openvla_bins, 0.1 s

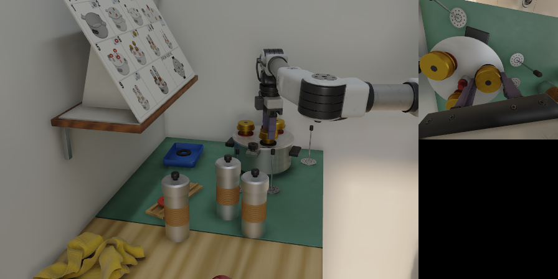R 184 -24 1333, 0 92 38, 13 38 -92, 53. Base. Camera 633, -1 -92 -38

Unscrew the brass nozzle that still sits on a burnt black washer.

128 128 128 127 86 110 99 128 128 128
